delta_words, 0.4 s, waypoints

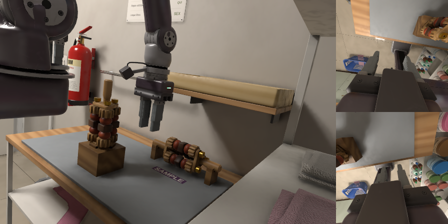R -29 153 587, 0 100 1, 78 0 -63, 31. L -429 32 855, 0 100 0, 78 0 -62, 70. Base. Camera 405, 3 19 98, 99 -14 0

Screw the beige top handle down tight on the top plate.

done
